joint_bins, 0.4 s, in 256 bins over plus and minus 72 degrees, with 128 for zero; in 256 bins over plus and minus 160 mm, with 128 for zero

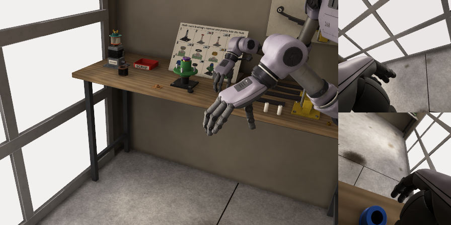R joints -11 26 124 42 -75 -24, 395 -288 66, 0 0 -100, 77 64 0, 63, tips 15 8 125, 24 86 125, 5 86 125, -11 40 66, -27 38 59. L joints 33 28 98 28 -93 4, 592 425 255, 0 0 -100, -100 0 0, 96, tips 15 12 123, 26 -105 124, 5 -106 125, -16 -106 122, -40 -102 103. Torso joints 508. Base. Camera 845 1126 644, -12 -89 -44, -99 11 4

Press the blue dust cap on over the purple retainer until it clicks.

126 126 128 129 128 122 166 128 128 128 128 128 128 128 128 128 128 128 128 128 128 128 128 128 128 128 128 128 255 128 128 128 128 128 128 128 128 128 128 128 128 128 128 128 128 128 128 128
